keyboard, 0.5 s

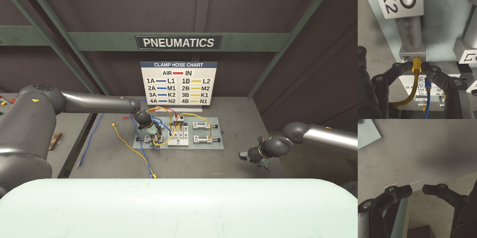R 378 676 162, -1 100 0, 95 1 -32, 15, tips 0 -18 129, 23 101 130, 0 15 130, -23 102 129. L -132 747 341, 30 95 -8, 19 2 98, 10, tips 0 14 142, 23 -88 141, 0 -13 145, -23 -93 137. Base. Head 0 57. Camera 819, 0 84 54, 100 0 0

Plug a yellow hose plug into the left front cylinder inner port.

L> a5 r23 w1 z25 thumb 0 7 2 index 0 -9 -7 middle 0 -14 2 ring 0 -7 -6
